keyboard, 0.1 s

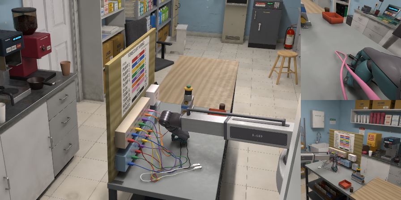R 186 1030 1796, -11 93 35, 99 7 14, 4, tips 18 31 103, 18 64 104, 6 36 86, -9 31 78, -18 32 69. Base. Camera 1028, 1 40 92, 100 -2 0

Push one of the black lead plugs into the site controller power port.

> f2 x2 thumb 0 2 0 index 0 -3 0 little 0 0 1
